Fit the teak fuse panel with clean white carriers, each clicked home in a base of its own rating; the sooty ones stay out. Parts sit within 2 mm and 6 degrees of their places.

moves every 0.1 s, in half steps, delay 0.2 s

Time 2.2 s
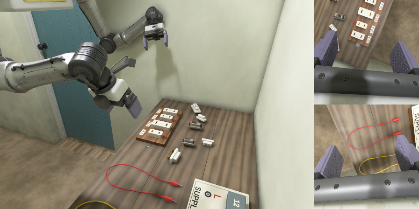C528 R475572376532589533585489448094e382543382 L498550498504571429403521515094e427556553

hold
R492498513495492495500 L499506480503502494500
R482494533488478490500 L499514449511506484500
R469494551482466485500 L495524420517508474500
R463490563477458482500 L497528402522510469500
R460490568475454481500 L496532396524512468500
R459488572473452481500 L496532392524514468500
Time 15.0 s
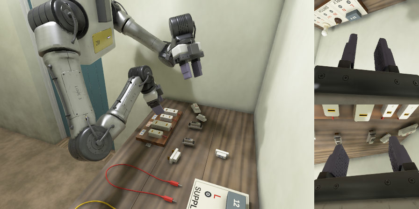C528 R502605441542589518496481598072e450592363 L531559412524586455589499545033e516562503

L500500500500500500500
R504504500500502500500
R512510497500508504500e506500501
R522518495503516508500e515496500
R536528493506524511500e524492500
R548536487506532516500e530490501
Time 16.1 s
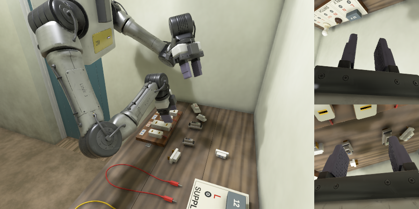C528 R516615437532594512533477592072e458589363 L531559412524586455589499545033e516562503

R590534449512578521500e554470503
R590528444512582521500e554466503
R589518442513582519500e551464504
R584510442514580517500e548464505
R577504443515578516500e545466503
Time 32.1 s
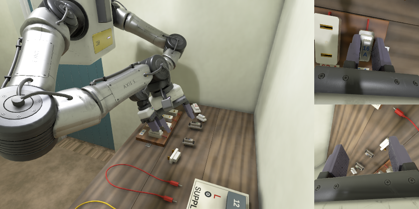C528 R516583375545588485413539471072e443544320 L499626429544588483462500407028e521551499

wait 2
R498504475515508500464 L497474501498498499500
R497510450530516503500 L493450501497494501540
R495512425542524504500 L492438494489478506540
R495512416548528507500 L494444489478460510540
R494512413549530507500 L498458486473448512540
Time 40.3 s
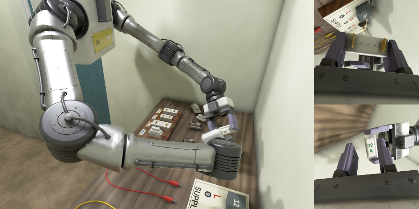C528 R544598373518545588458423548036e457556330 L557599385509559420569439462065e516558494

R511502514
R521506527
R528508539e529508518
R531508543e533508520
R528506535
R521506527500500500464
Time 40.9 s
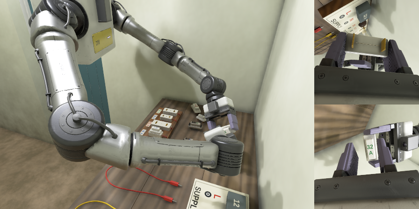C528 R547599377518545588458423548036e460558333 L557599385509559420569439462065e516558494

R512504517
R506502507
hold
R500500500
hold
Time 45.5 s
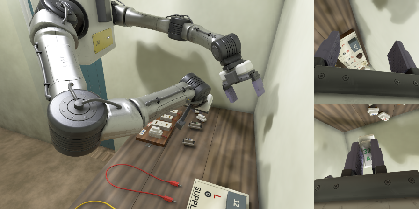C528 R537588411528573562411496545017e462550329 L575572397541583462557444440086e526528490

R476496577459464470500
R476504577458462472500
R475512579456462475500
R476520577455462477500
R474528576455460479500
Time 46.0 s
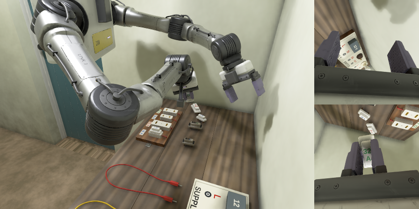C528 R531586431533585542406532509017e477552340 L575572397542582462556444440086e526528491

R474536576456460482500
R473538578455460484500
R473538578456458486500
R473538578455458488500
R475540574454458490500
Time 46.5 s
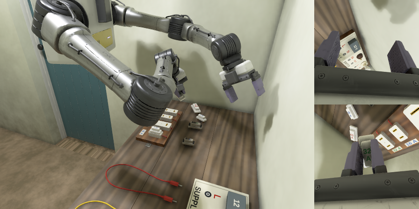C528 R524594451538591519418542461017e495554362 L575572397542582462556444440086e526528491

R474540576452458493500
R474542576453460496500
R476546571455462497500
R479552561458464500500
R484552539469474501500
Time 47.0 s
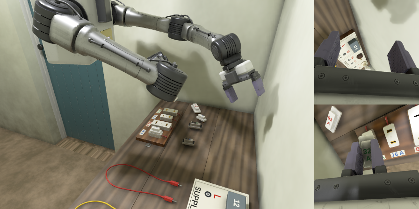C528 R518604471542591495444522420017e507553393 L575572397542582462556444440086e526528491

R493548519479484502500
R498530504491492500500
hold
hold
hold
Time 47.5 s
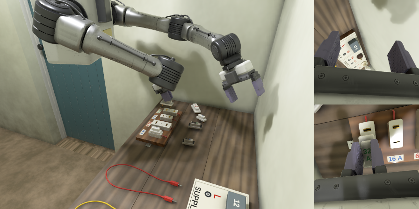C528 R515616480545588482462500407017e507555411 L575572397542582462556444440086e526528491

R509508495
R519516493
R522522490
R519520491
R511516494
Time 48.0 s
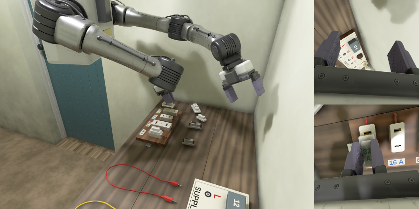C528 R517618479545588482462500407017e507555410 L575572397542582462556444440086e526528491

R508510497
R503508499
R502510501
R500514500
R500516500
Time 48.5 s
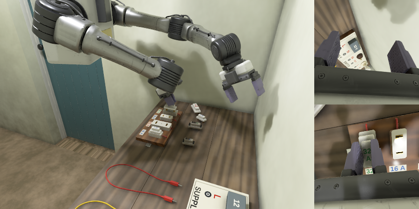C528 R519621478544588482462500407017e507556409 L575572397542582462556444440086e526528491

R501522498e498504504 L500500500
R501526498
hold
hold
hold
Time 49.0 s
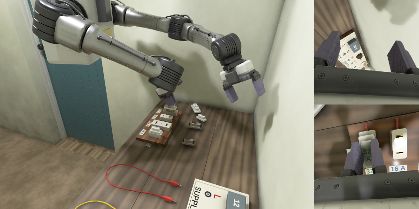C528 R519622478544588482462500407018e507556409 L575572397542582462556443440086e526528490

R503522499
R505520498
hold
R508520497
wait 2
R505520498
R503520499
R500520500
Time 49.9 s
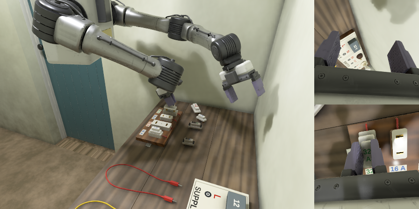C528 R519622478544588482462500407017e507556409 L575572397542582462556444440086e526528491

R497520501
R495520502
R492520503
hold
hold
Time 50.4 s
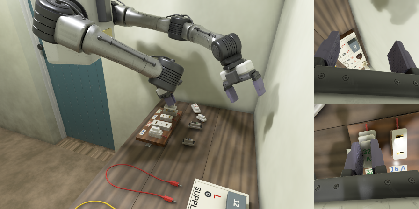C528 R519622478545588482462500407017e507556410 L576572397542582462556443440086e526528491

hold
R497508501
R500500500
R500498500
hold
R503498499
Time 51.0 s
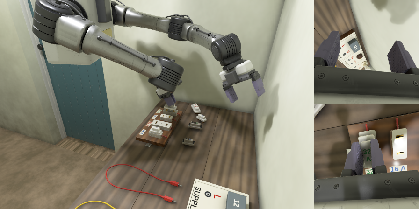C528 R519622478545588482462500407017e507556409 L575572397542582462556444440086e526528491

L500500500
hold
R500502500
R500504500
R500506500
R500508500
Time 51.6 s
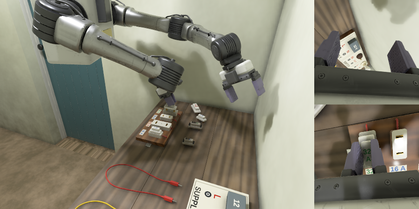C528 R519621478544588482462500407017e507556409 L575572397542582462556444440086e526528491

R498508499
R497508501
hold
hold
hold
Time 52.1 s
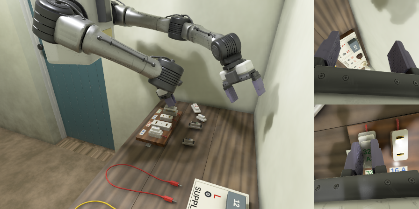C528 R519623478545588482462500407017e507556409 L575572397542582462556444440086e526528491

hold
R497506501
hold
R498506504
R499504502
R500504500
hold
R498506499
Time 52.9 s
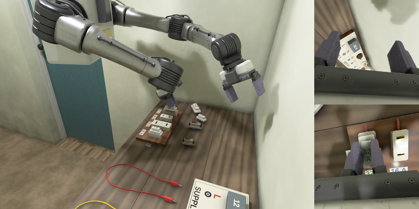C528 R519623478545588482462500407017e506556410 L575572397542582462556444440086e526528491

hold
R500508500
hold
R500510500
R498510499
R498512499500500500500
R498514499
R498516499499500502500
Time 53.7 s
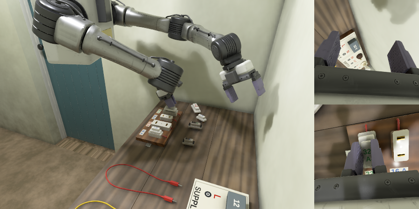C528 R519624478545588482462500407017e506557410 L575572397542582462556444440086e526528491

R498516499
R498516499
R497516497
R497518497499500502500
R497520497
hold
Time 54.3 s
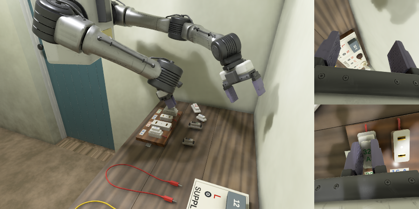C528 R520625478544588482462500407017e506557410 L575572397542582462556443440086e526528491

R497522497
hold
R495522496
R497500501500500500500
hold
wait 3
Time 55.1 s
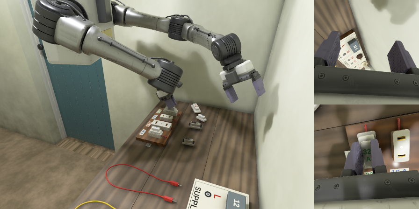C528 R519625478544588481462499407017e506557410 L575572397542582462556444440086e526528491

hold
R497502501
R497504501502500501500
R497500501
R497498501
hold
hold
R497498501502500501515
R497500501
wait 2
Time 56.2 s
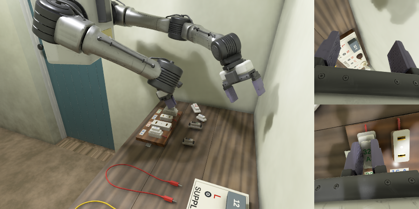C528 R519625478544588482462500407017e506557410 L575572397542582462556444440086e526528491

hold
hold
hold
hold
R497478501
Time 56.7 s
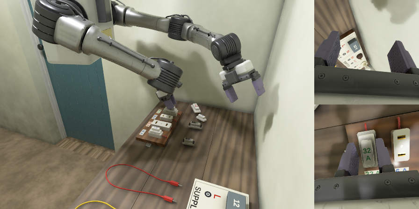C528 R519625478544588482462500407032e506557410 L575572397542582462556444440086e526528491

R500458500500502500500
R524450491502512501500
R553460480501522503500
R579482472504528502500
R592502468502532501500
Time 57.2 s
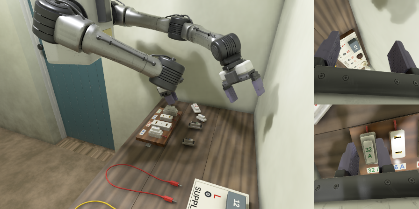C528 R522617477543588481457501410032e508554408 L575572397542582462556444440086e526528491

R598514464500534500500
R597514467500532500500
R589514469498532499500
R582512470496530498500
R566510476496524498500
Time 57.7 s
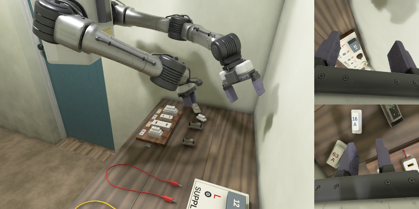C528 R548618468534589469431500427032e508553408 L575572397542582462556444440086e526528491

R547506484498516499500
R526504492499508497500
hold
hold
hold
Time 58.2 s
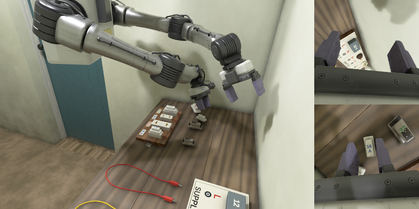C528 R559620464530588463422500437032e508553413 L575572397542582462556444440086e526528491

R500516500
R498532499
R497546501
R497548501
R499542502
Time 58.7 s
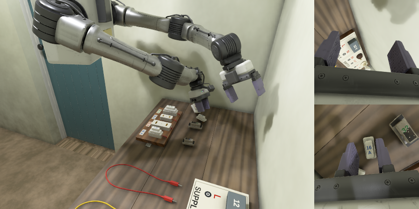C528 R558624464530588463422500437032e507554414 L575572397542582462556444440086e526528491

R500530500500500500468
R500518500
hold
R500502500
hold
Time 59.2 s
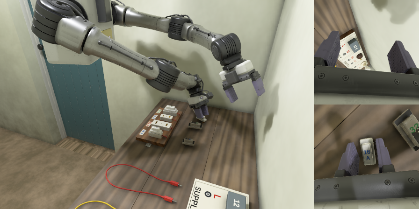C528 R558633464530588463422500437029e504559418 L575572397542582462556444440086e526528491

hold
hold
hold
hold
R500476500e510482492
R496450500500498500500e520470476
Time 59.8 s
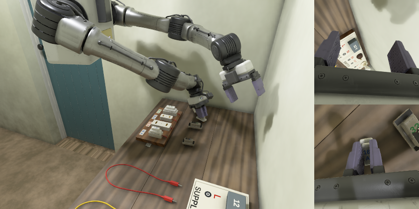C528 R558633464530588463422500437013e504559418 L575572397542582462556444440086e526528491

R482426501500494500500e525462456
R461422499502490501500
R431434501504482502500
R407456501503476503500
R392474501501472503500
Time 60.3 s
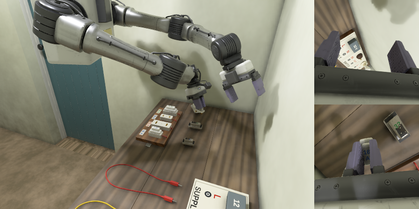C528 R550616464533588467428501431013e509551406 L575572397542582462556443440086e526528491

R387480501502472501500
R389484502500472500500
R391486503497472501500
R395496502496472500500
R406508503496474498500e497508503
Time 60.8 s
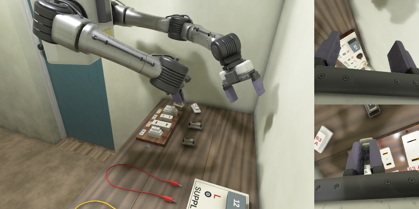C528 R523610464540589476447501415013e508551396 L575572397542582462556444440086e526528491

R436528501498478499500
R471538502498484499500
R491528500
R499510502
hold
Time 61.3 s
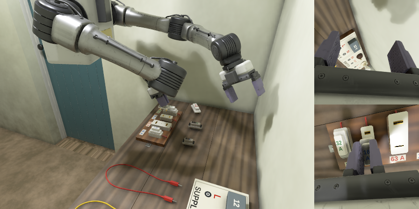C528 R509616465545588481462500408013e507554397 L575572397542582462556444440086e526528491

hold
R508508497
R514516493
R519520491
R517520492
R511516496
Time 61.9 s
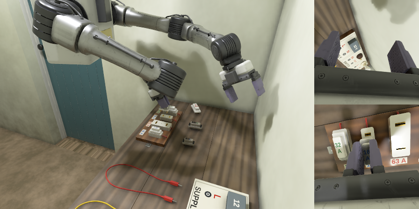C528 R510618464544588481462500408013e507555396 L575572397542582462556444440086e526528491

R505512498
R502508501
R500508500
R500508500
R500508500
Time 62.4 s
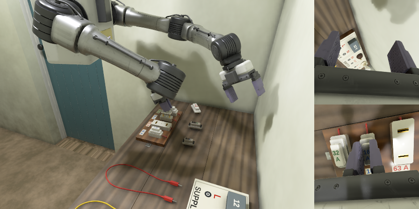C528 R513622463544588482462500408013e506556396 L575572397542582462556444440086e526528491

R500510500
R500510500
hold
hold
hold
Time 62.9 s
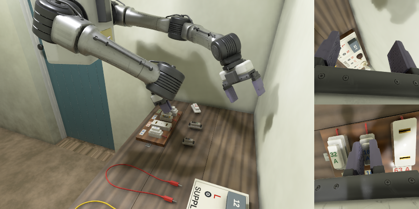C528 R513624463545588481462500408013e506557396 L575572397542582462556444440086e526528491

R500508500
R499514502
R499518502
R499518502
R500522500502500501500
R500524500
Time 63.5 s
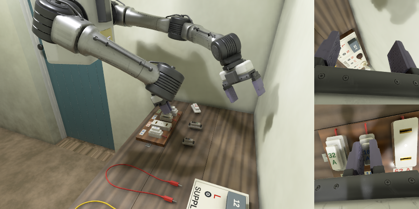C528 R513625463545588481462500408013e505557396 L575572397542582462556444440086e526528490

hold
R499518502
hold
hold
R499512502
R499506502
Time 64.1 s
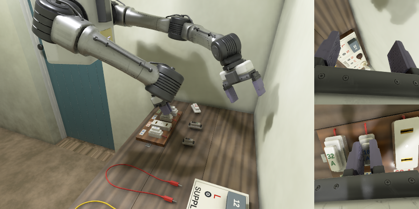C528 R513626463545588482462500407013e505558396 L575572397542582462556443440086e526528490

R499500502
R499498502
R499496502
hold
hold
R499498502499500502515
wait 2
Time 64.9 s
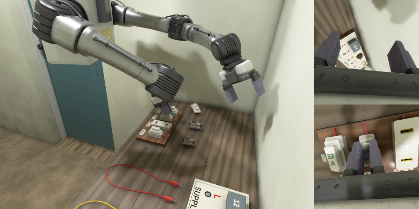C528 R513626463544588482462500408013e505558396 L575572397542582462556444440086e526528491

hold
hold
hold
hold
R499502497
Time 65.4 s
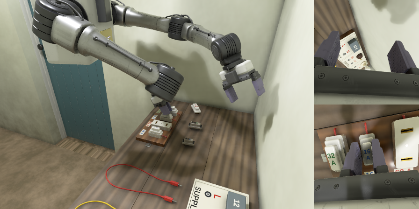C528 R513626463544588482462500407025e505558396 L575572397542582462556444440086e526528491

hold
hold
hold
R500476500
R500450500
R502426501
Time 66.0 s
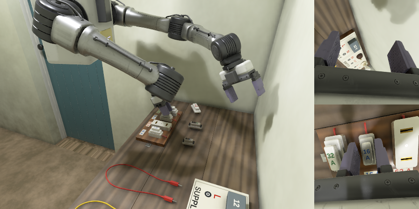C528 R513626463544588482462499407028e505558396 L575572397542582462556444440086e526528491

R500418500
R500424500
R500442500
R500468500
hold
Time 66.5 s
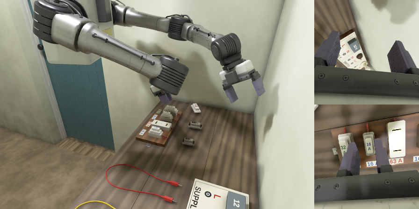C528 R512609463544588482462500407028e509550394 L575572397542582462556444440086e526528491

hold
hold
B500500505
B500500519
B500500535
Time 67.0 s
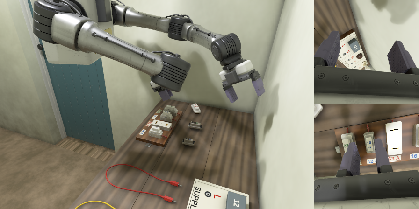C528 R512605463544588482462499407028e510548394 L575572398542582462557444440086e526528491

B500500543
B500500537
B500500521
hold
hold
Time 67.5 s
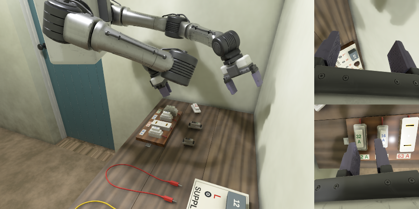C528 R512605475546588487473500404028e518548405 L582572417546582467563444447086e522528503

hold
hold
hold
hold
R519502507507514504512
R540506515514530508500
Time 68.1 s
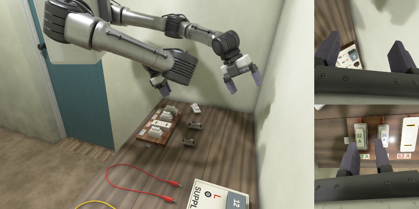C528 R512605474546588487473499404028e517548405 L582572416546582467563444447086e522528503

R558508519519542512500
R564510523519548512500
R567514525518552513500
R567518525518552513500
R569522526516552512500
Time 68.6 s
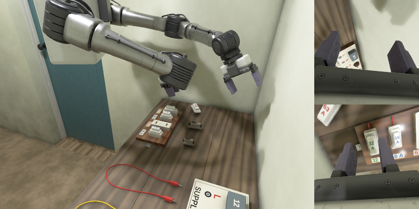C528 R524607478534593486444508417040e515552405 L582572416546582467563444447086e522528503

R569526526513554513500
R569530526510556513500
R569534526509554512500
R564536525507550511500
R558536524505548510500
